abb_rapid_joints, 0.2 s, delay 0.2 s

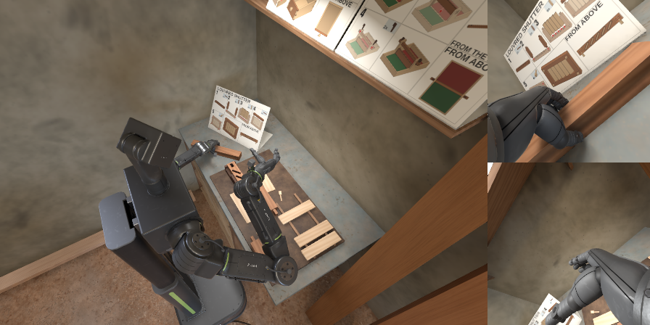R joints 50 28 -51 139 15 -74 146, 458 42 510, 32 94 -7, 91 -33 -26, 81, tips 13 -10 103, 18 89 104, 3 90 105, -11 90 102, -24 88 86. L joints -9 27 20 76 2 -31 34, 411 567 26, 16 17 -97, -74 -64 -23, 41, tips 13 -15 105, 18 -68 105, 3 -69 105, -10 -70 102, -24 -72 92. Torso joints 877. Base. Camera 114 -533 1278, 25 57 -78, 88 -46 -5
T_ROB_R: MoveAbsJ [49.5,27.6,-50.8,139.0,15.0,-74.1,145.7], vmax, fine, tool0;
T_ROB_R: g_MoveTo 80.6;
T_ROB_R: Set_thumb [12.5,-10.4,103.3];
T_ROB_R: Set_index [17.8,89.0,104.3];
T_ROB_R: Set_middle [3.3,89.6,105.3];
T_ROB_R: Set_ring [-10.6,89.9,102.2];
T_ROB_R: Set_little [-23.6,87.9,85.7];
T_ROB_L: MoveAbsJ [-9.3,26.6,19.7,75.7,1.8,-30.9,33.7], vmax, fine, tool0;
T_ROB_L: g_MoveTo 41.2;
T_ROB_L: Set_thumb [12.7,-14.5,104.7];
T_ROB_L: Set_index [18.0,-68.1,105.3];
T_ROB_L: Set_middle [3.4,-68.5,105.3];
T_ROB_L: Set_ring [-10.2,-69.7,101.9];
T_ROB_L: Set_little [-23.6,-71.8,91.8];
Set_torso [877.3];
Set_base [0.0,0.0,0.0];

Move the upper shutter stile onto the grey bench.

T_ROB_L: MoveAbsJ [-9.3,26.6,19.7,75.5,1.8,-30.8,33.6], vmax, fine, tool0;
T_ROB_L: g_MoveTo 44.7;
T_ROB_L: Set_thumb [13.0,-13.2,104.8];
T_ROB_L: Set_index [17.7,-70.4,105.2];
T_ROB_L: Set_middle [3.5,-70.7,105.2];
T_ROB_L: Set_ring [-10.2,-70.9,102.0];
T_ROB_L: Set_little [-23.7,-72.7,91.8];
Set_base [0.0,0.2,0.0];
